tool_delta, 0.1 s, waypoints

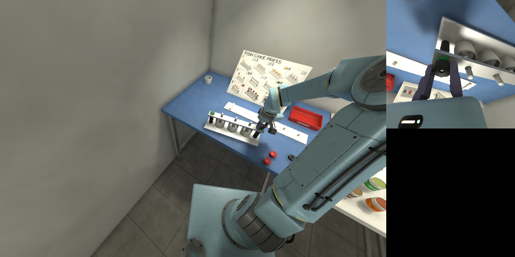R 343 520 418, 0 100 3, -99 0 -14, 31. Camera 638, 0 79 61, 100 0 0

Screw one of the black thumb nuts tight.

R491496504502501580470
